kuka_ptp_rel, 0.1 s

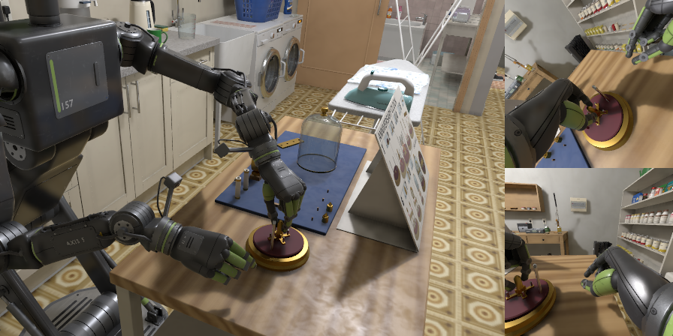R joints 13 13 -15 105 4 -38 51, 590 -129 76, 58 50 -64, 82 -36 46, 0, tips 15 37 124, 16 57 126, 6 44 75, -10 40 66, -21 39 59. L joints 68 24 -75 86 44 -58 41, 599 24 70, 10 -6 -99, -90 41 -12, 5, tips 15 -33 124, 16 -61 125, 7 -45 63, -10 -43 56, -22 -41 51. Torso joints 436. Base. Camera 814 -677 596, -34 81 -47, 91 41 6

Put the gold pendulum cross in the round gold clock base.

R: GRIP(0.4)
L: GRIP(10.9)
L: SET_middle({middle_x 0.0, middle_y -1.0, middle_z 0.0})
L: SET_ring({ring_x 0.0, ring_y 1.0, ring_z 1.0})
L: SET_little({little_x 0.0, little_y 1.0, little_z 0.0})
